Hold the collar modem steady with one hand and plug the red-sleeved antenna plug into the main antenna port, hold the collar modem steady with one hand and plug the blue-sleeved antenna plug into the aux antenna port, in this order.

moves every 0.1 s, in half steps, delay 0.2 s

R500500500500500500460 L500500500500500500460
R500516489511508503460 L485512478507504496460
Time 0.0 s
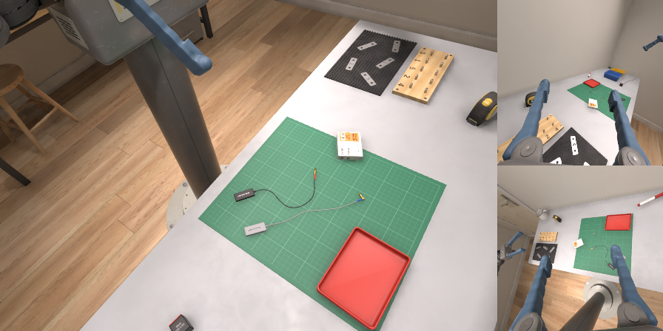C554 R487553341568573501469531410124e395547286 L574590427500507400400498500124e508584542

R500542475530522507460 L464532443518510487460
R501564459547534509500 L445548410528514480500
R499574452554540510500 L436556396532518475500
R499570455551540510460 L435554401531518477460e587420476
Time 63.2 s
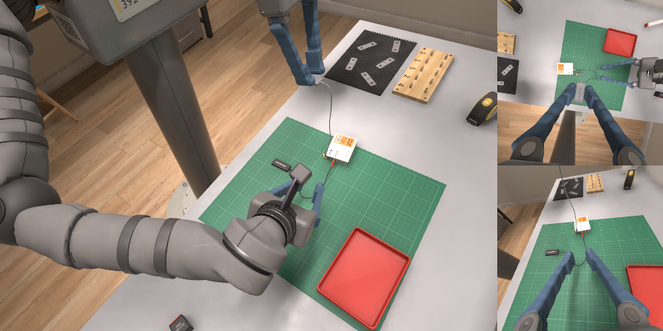C554 R516633328541557571587500450024e408590299 L518589355524595482441500419018e554536432

L516500512500550500500
L520500514500562500500
L524500515500570500500
L524500512500570500500
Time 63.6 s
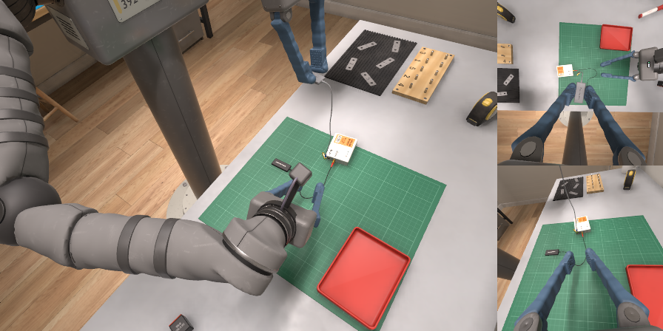C554 R516633328541557571587500450024e408590299 L519589357521595478427500431018e556537437

L524500509500564500500
L520500505499550501500
L514500503499536501500
hold
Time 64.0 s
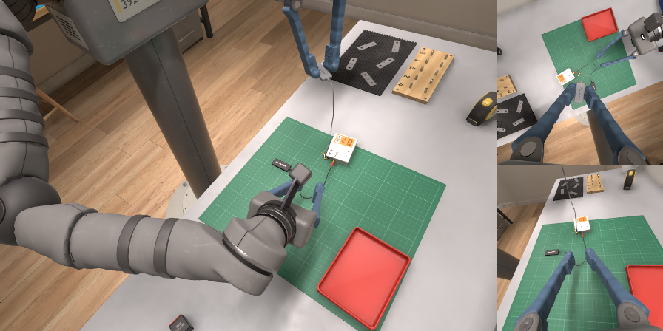C554 R516633328541557571587500450024e408590299 L524589359510595472406500467018e559539448

L503500500
L500500500500502500500
hold
hold
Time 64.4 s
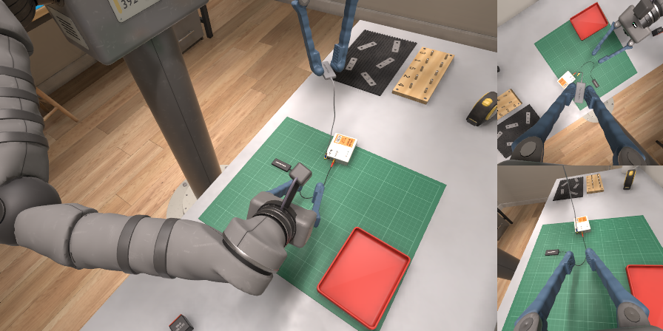C554 R516633328541557571587500450024e408590299 L525589359505595470402500482018e560540452

hold
hold
hold
hold
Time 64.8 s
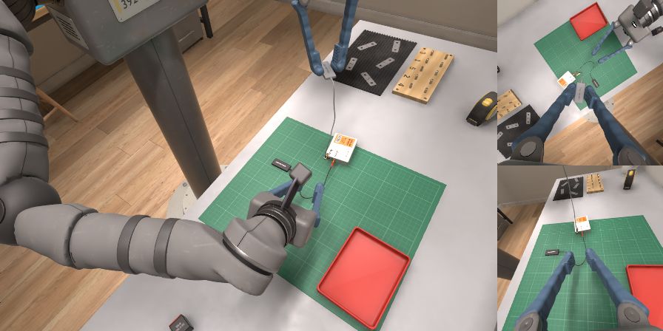C554 R516633328541557571587500450024e408590299 L525589359505595470402500482018e560540452

hold
hold
hold
hold
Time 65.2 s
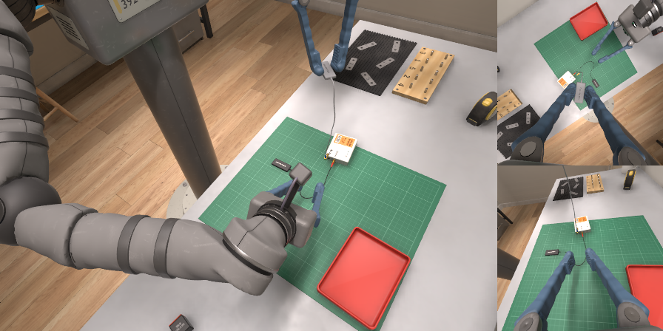C554 R516633328541557571587500450024e408590299 L525589359505595470402500482018e560540452

hold
hold
hold
hold
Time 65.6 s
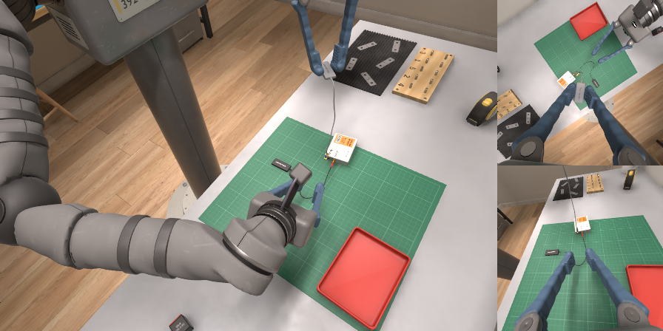C554 R516633328541557571587500450024e408590299 L525589359505595470402500482018e560540452

hold
hold
R518508534501496496496
R535514564503492491500
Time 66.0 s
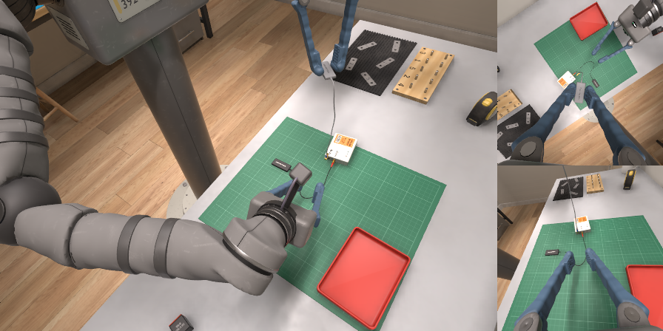C554 R516633328541557571587500450024e408590299 L525589359505595470402500482018e560540452

R547520587504490490500
R547518581504492493500
R538516570503494494500
R531512557
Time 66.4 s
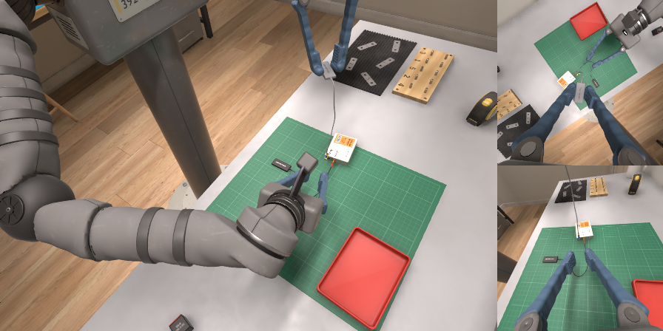C554 R521635336540555574589498454020e412593302 L525589359505595470402500482018e560540452

R522508543
R518506534
hold
R506502508
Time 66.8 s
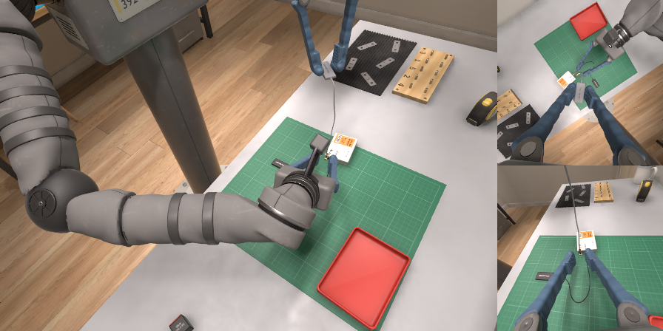C554 R527638347539553575590496456020e418597306 L525589359505595470402500482018e560540452

R501500501
hold
hold
hold
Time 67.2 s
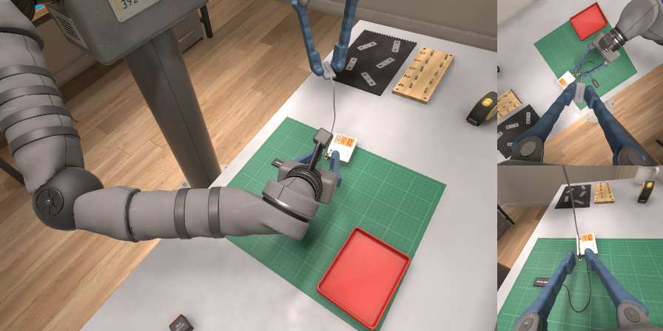C554 R528638350539553575590496456020e419597307 L525589359505595470402500482018e560540452

hold
R500500500500500500480
hold
hold
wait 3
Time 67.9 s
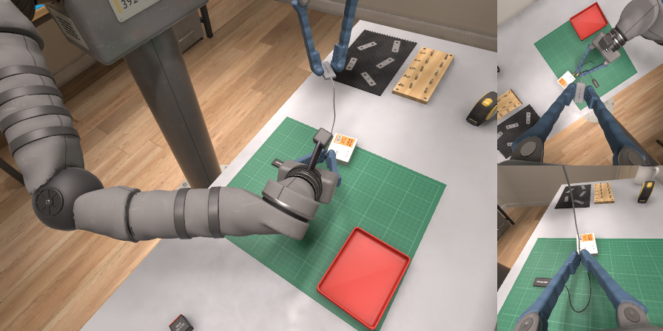C554 R528638350539553575590496456002e419597307 L525589359505595470402500482018e560540452

hold
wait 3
R496502496488502483500 L487536510501494499500
R493500490475502465500 L473574522501490499500
R488500486465502453500 L464604529500486500500
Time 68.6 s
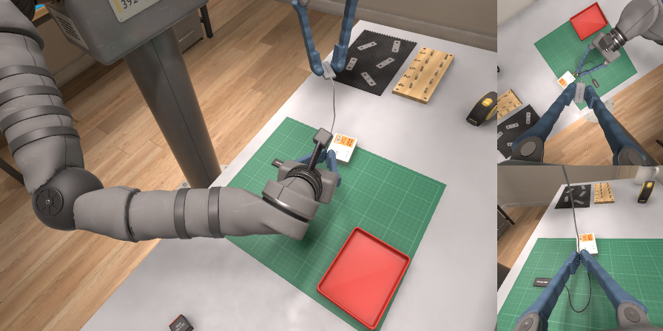C554 R528638350539553575590496456002e419597307 L525589359505595470402500482018e560540452

R488498486462502450500 L462608530500484500500
R488498486461502451500 L462608530500484500500
R488496486461504451500e425526506 L460608530500484500500
R488496486460504453500 L460608530500484500500
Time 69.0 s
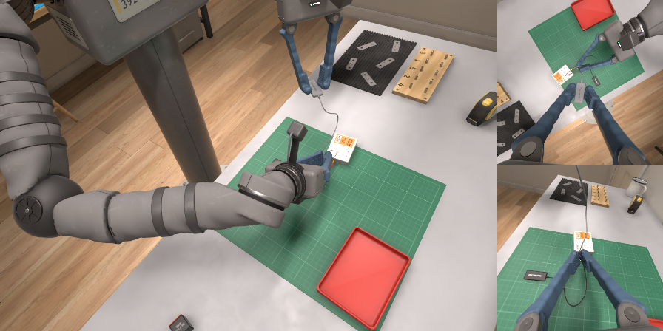C554 R526638348553555565585467459002e408600305 L520604364508595471403500475018e560548452

R488498486461504457500 L460608530500484500500
R491498489473502471500 L460608530500484500500
R496498496 L461606529500486500500
R500498500496500496500 L467598526500488500500
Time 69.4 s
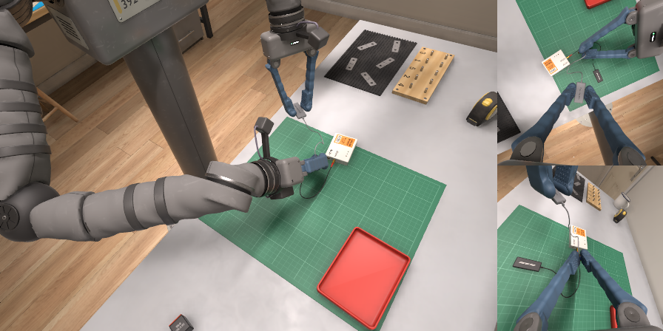C554 R524638345569552550570436469002e396604306 L513624369511595472406500465018e559560452

L473588522500490500500
L483572514499492499500
R500502500 L490558507499496499514
L496536504e496516501
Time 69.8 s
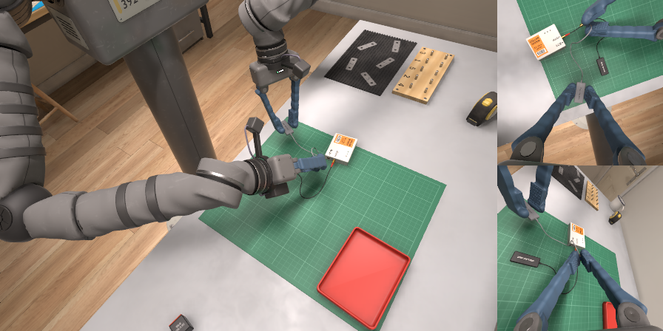C554 R524638345573550547566430473002e393605306 L507641374513595473409500458018e557571451

hold
hold
hold
hold
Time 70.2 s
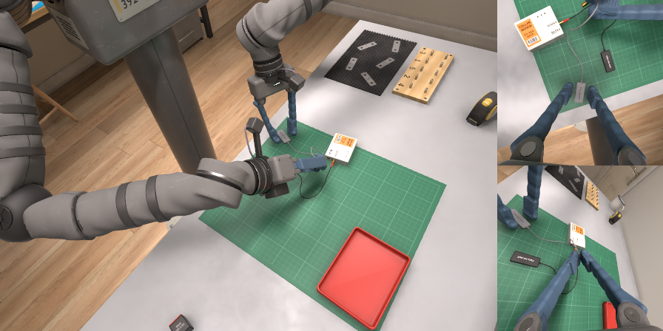C554 R524638345573550547566430473002e393605306 L506649375514595473410501456032e556575451

L499496499
L500466500
L503432497501502501500
L517420494501512501500
L531434488501524501540
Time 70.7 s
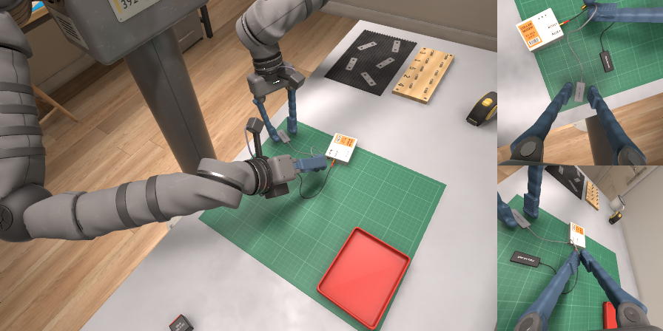C554 R524638345573550547566430473002e393605306 L506646375514595473410501456032e556574451

L553460482503542500500
L569484475504556501500
L580500472504564501500
L584506470501568501500
